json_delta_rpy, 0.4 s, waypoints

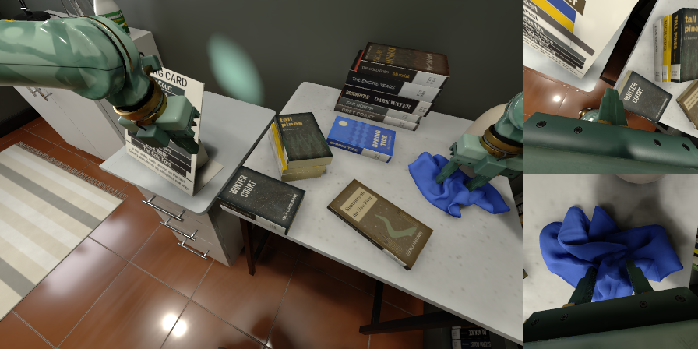R 599 -407 770, 1 -1 -100, -30 -96 1, 50. L 511 198 884, 29 -20 -94, -5 -98 19, 0. Base. Head 9 52. Camera 223 12 1190, 61 9 -78, 15 -99 0

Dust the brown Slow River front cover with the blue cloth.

{"right": {"position": {"x": -0.4, "y": 0.7, "z": -3.6}, "rotation": {"roll": 0.6, "pitch": 0.2, "yaw": 0.2}, "grip": 0.28}, "left": {"position": {"x": 0.3, "y": -0.6, "z": 0.2}, "rotation": {"roll": 0.3, "pitch": -0.1, "yaw": -0.4}}, "base": {"forward": -0.1, "left": 0.0, "turn_left": 0.0}}
